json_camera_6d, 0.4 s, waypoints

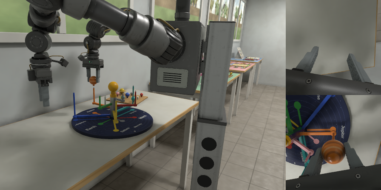R -282 -85 1255, -3 96 26, -94 -12 33, 46. L -359 19 799, -3 97 26, 54 23 -81, 65. Base. Camera 469, 3 -96 -26
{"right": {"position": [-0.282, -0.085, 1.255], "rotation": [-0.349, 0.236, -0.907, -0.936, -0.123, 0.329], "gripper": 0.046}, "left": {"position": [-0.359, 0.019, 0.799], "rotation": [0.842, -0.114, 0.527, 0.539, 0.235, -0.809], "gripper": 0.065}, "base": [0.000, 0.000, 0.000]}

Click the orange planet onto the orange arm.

{"right": {"position": [-0.282, -0.077, 1.258], "rotation": [-0.349, 0.235, -0.907, -0.936, -0.125, 0.328], "gripper": 0.036}, "left": {"position": [-0.358, 0.019, 0.800], "rotation": [0.842, -0.113, 0.528, 0.539, 0.235, -0.809], "gripper": 0.065}, "base": [0.000, 0.000, 0.000]}
